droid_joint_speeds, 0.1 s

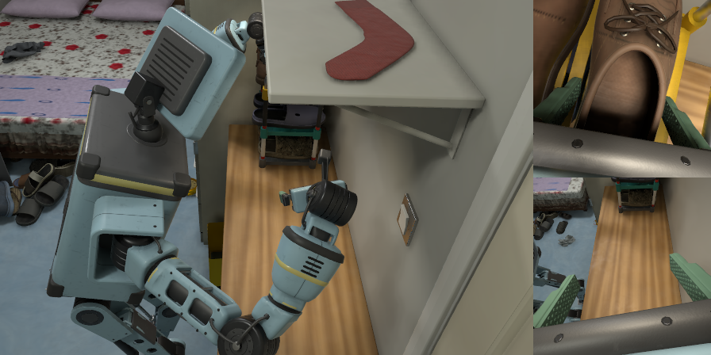R joints 98 53 -33 101 -56 91 -36, 444 -215 446, 5 81 -58, 99 3 12, 110. L joints 113 70 -60 86 84 -91 9, 551 499 362, 50 -7 -87, -11 -99 1, 95. Torso joints 450. Base. Camera 169 -976 1152, 17 75 -64, 98 -18 5

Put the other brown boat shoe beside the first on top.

[0.00, 0.00, 0.00, 0.00, 0.00, 0.00, 0.01, 0.00, 0.01, 0.08, 0.03, 0.08, 0.05, -0.08, 0.01, 0.14, 0.000, 0.000, 0.000, 0.00]
